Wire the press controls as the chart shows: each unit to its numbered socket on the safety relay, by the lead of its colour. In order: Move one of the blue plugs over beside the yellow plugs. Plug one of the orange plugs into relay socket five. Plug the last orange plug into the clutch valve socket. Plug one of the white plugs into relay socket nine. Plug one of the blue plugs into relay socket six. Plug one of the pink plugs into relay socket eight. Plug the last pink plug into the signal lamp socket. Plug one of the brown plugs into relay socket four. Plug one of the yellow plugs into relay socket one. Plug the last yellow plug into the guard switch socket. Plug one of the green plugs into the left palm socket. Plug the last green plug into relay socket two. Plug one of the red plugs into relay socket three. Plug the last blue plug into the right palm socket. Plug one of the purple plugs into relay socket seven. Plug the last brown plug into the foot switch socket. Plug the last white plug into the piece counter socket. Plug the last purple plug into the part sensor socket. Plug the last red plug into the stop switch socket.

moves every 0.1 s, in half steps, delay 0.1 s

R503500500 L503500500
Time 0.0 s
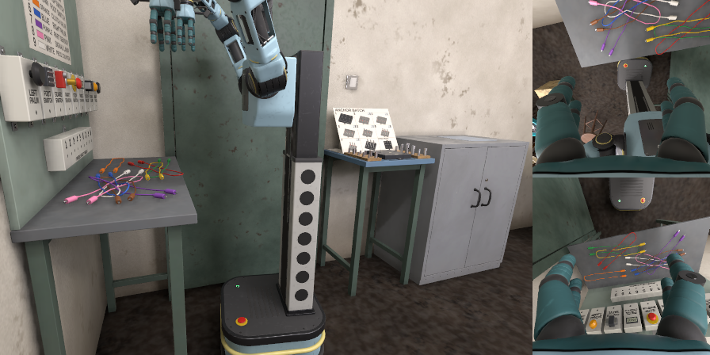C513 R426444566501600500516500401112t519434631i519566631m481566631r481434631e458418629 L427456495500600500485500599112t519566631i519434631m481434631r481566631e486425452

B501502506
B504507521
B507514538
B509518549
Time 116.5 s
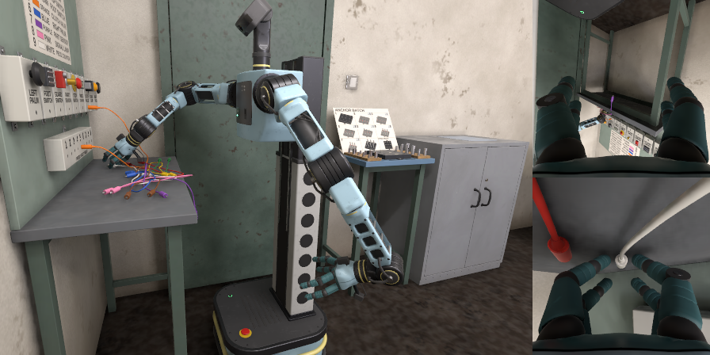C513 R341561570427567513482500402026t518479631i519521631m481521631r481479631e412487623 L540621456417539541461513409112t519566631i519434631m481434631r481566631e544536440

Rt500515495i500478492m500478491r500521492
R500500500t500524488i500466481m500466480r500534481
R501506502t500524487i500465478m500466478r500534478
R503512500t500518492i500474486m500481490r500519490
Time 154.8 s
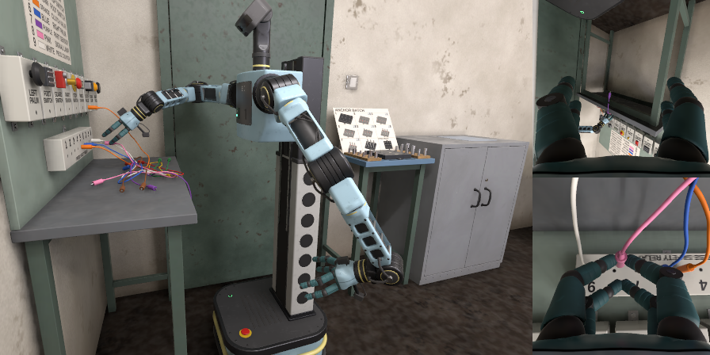C513 R348534553428564473535500406007t519488629i519511629m481505627r481496627e421486636 L540621456417539541461513409112t519566631i519434631m481434631r481566631e543536440

R480508507t499522488m500474481r500525482
Rt499517492i500473485m500481488r500518489
Rt499511496i500482491m500490494r500510495
Rt500509497i500484493m500492496r500508497
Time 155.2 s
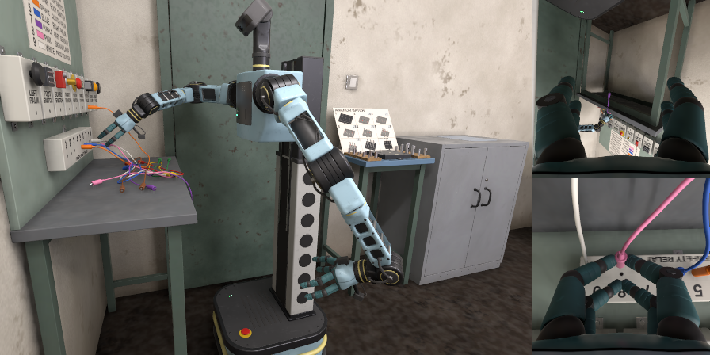C513 R345536554428564475533500405008t518488629i519512629m481505628r481495627e419487635 L540621456417539541461513409112t519566631i519434631m481434631r481566631e543536440

hold
Rt500510496r500508496
hold
hold
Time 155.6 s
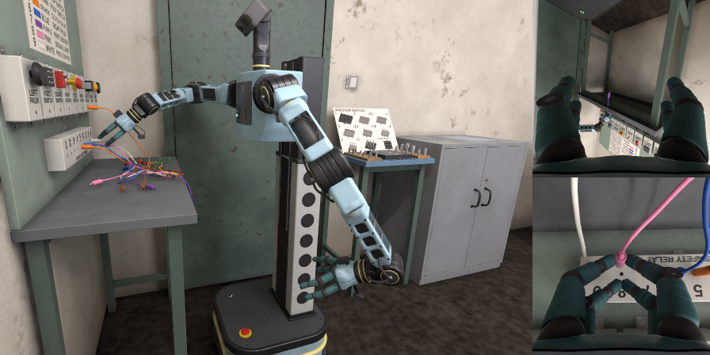C513 R345536554427564475533500405009t519487630i519512630m481506628r481495628e419487635 L540621456417539541461513409112t519566631i519434631m481434631r481566631e543536440

hold
hold
hold
hold
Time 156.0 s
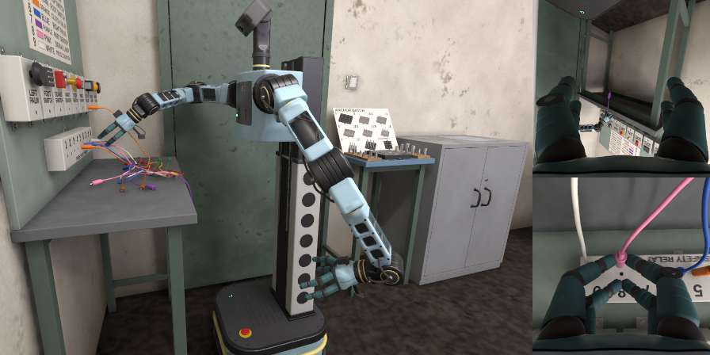C513 R345536554427564475533500405009t519487630i519512630m481506628r481495628e419487635 L540621456417539541461513409112t519566631i519434631m481434631r481566631e543536440

hold
hold
R490490497499494508500
R481484494497488517500
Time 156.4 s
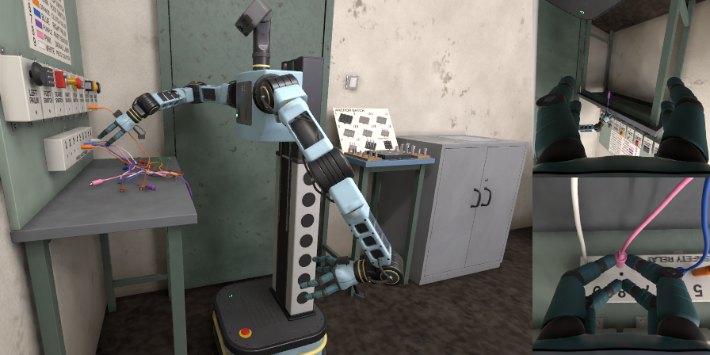C513 R344536554427564475533500406009t519487630i519512630m481506628r481495628e419487635 L540621456417539541461513409112t519566631i519434631m481434631r481566631e543536440

R475484493496490515500
R479492495
R488496496
hold
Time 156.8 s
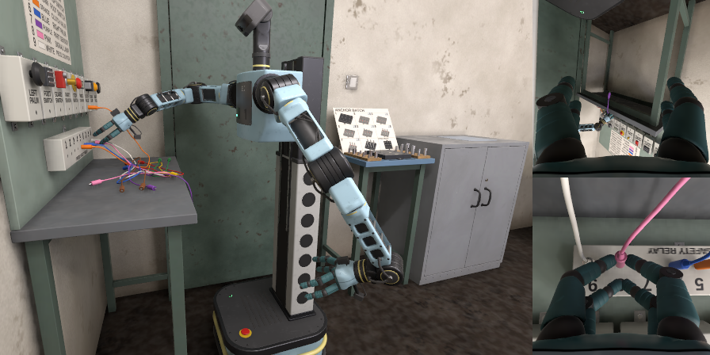C513 R340533552424558470537501407009t519487630i519512630m481506628r481495628e419487635 L540621456417539541461513409112t519566631i519434631m481434631r481566631e543536440

hold
hold
hold
hold
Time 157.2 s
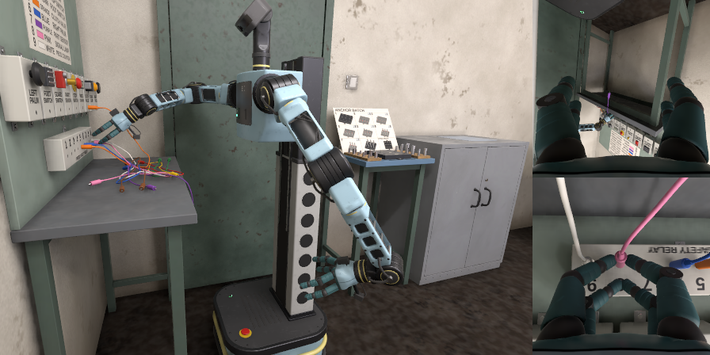C513 R340533552424558470538501407009t519487630i519512630m481506628r481495628e419487634 L540621456417539541461513409112t519566631i519434631m481434631r481566631e543536440

hold
hold
hold
hold
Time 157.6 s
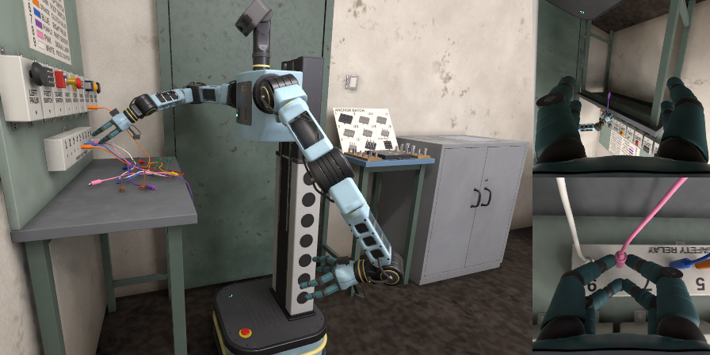C513 R340533552424558470537501407009t519487630i519512630m481506628r481495628e419487634 L540621456417539541461513409112t519566631i519434631m481434631r481566631e543536440

hold
hold
hold
R496500501500500503500
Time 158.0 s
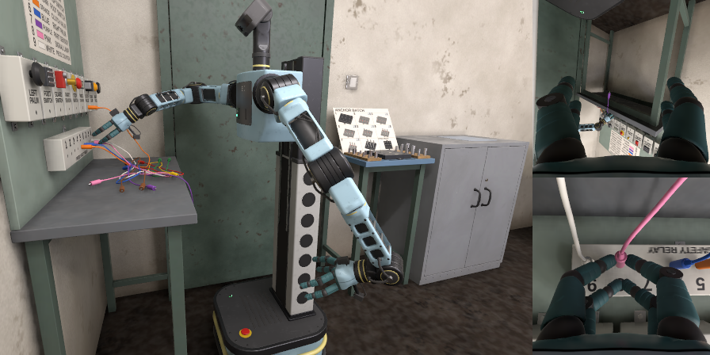C513 R340533552424558470537501407009t519487630i519512630m481506628r481495628e419487634 L540621456417539541461513409112t519566631i519434631m481434631r481566631e543536440

R490502497
R488502496500500503500
R488500496498500504500
R493498500496500512500i499483492
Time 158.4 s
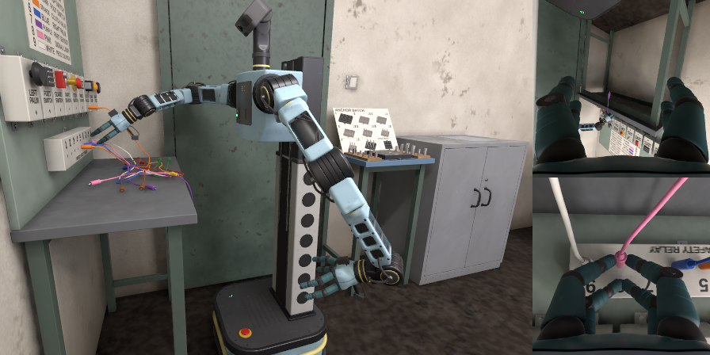C513 R338534551423557470537501407009t519487630i519512630m481506628r481495628e418487633 L540621456417539541461513409112t519566631i519434631m481434631r481566631e543536440

R501496502494500519500
R504496502492500520500t500513495i499479490m500487493r500512493
R503494500493498517500t500511495i499481490m500489494r500511494
R500496500t500510496i499483492m500491495r500508495
